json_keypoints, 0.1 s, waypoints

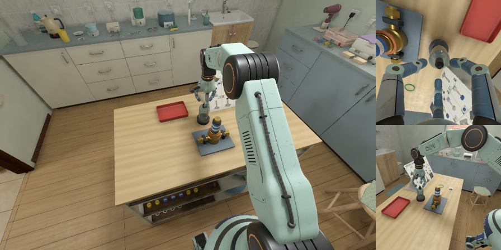R 635 -95 966, 1 -1 -100, 97 -26 1, 52, tips 0 -34 146, 29 17 146, -30 17 146. Base. Camera 43 187 1553, 60 -19 -77, -30 -96 0
{"arm": {"points": [634.5, -94.0, 1085.9, 600.6, -85.6, 965.5, 670.3, -104.2, 966.2], "thumb": [0.0, -33.9, 146.1], "index": [29.5, 17.1, 146.3], "middle": [-29.8, 17.1, 146.2]}, "base": [0.0, 0.0, 0.000]}

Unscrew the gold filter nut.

{"arm": {"points": [616.9, -88.7, 1105.6, 591.1, -69.7, 985.3, 644.5, -108.9, 985.9], "thumb": [0.0, -30.0, 145.7], "index": [24.6, 14.4, 145.5], "middle": [-25.1, 14.6, 145.3]}, "base": [0.3, 0.3, -0.001]}
